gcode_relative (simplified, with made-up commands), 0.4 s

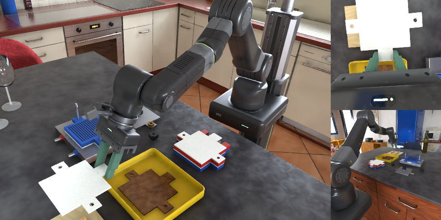R 851 -10 123, 43 -5 -90, -13 -99 0, 35. Base. Camera 1164 431 628, -66 -54 -53, -65 76 4

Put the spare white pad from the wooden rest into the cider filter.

G91 G1 X-48.6 Y-52.1 Z17.8 A0.0 B0.0 C0.0 S32.2
